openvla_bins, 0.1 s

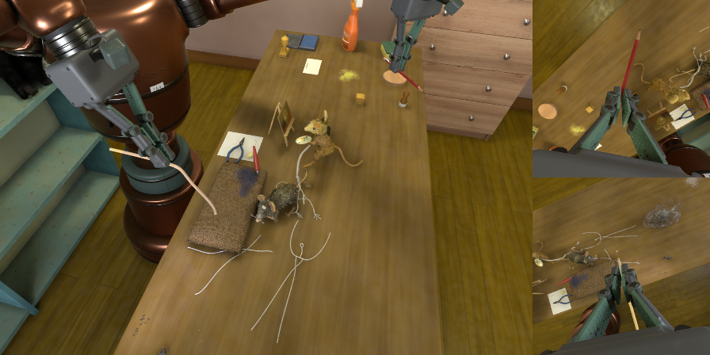R -169 -38 557, 39 71 58, -35 70 -62, 4. L 326 -282 865, -1 66 75, -93 27 -25, 5. Camera 764, 1 -66 -75

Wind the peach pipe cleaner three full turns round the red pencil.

128 127 127 128 128 128 0 128 127 127 128 128 128 1
